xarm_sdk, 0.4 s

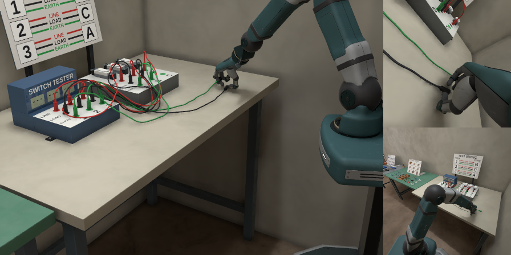R 451 -412 9, -9 -16 -98, 83 -56 2, 12, tips 17 27 106, 17 66 108, 7 43 75. Base. Camera 374 1338 667, 11 -90 -43, -99 -12 -1
arm.set_servo_cartesian([450.8, -412.5, 8.8, 179.0, 10.2, 55.8])
arm.set_gripper_position(109)
arm.move_thumb(17.2, 27.4, 106.2)
arm.move_index(17.3, 65.9, 107.8)
arm.move_middle(6.6, 43.3, 74.5)
base.move(0.0, 0.0, 0.0)

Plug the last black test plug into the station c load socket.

arm.set_servo_cartesian([453.5, -414.9, -7.5, 178.7, 10.5, 56.1])
arm.set_gripper_position(48)
arm.move_thumb(17.2, 31.3, 106.2)
arm.move_index(17.7, 58.0, 107.5)
arm.move_middle(6.6, 43.4, 74.6)
